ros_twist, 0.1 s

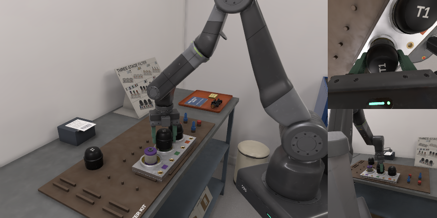R 371 -331 80, 0 0 -100, -99 15 0, 68. Base. Camera 615 435 543, -28 -88 -38, -95 30 0

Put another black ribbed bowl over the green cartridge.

twist: {linear: {x: -0.001, y: 0.000, z: -0.022}, angular: {x: 0.01, y: 0.01, z: -0.13}}
gripper: {position: 0.058}
cmd_vel: {linear: {x: 0.000, y: 0.000}, angular: {z: 0.00}}
